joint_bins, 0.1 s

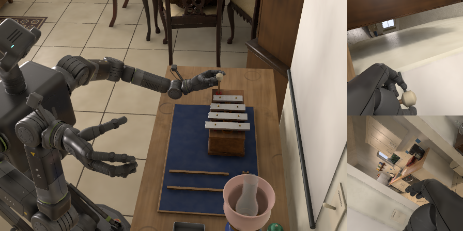R joints 75 6 -10 114 8 -97 106, 542 -138 629, 74 67 2, 67 -74 -7, 96, tips 15 -12 123, 21 106 124, 4 106 125, -13 107 122, -28 104 102. L joints -19 55 11 74 62 42 105, 420 658 209, 84 -27 46, -31 -95 -1, 23, tips 15 -20 124, 15 -74 125, 6 -43 73, -10 -40 64, -22 -40 57. Torso joints 301. Base. Camera 932 -575 1233, -38 62 -68, 87 48 -5

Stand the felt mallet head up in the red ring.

128 128 128 128 128 128 128 255 128 128 128 128 128 128 128 128 128 128 128 128 128 128 128 116 128 137 135 130 128 127 88 128 132 128 128 124 128 128 128 128 128 128 128 128 128 128 128 128 128 128
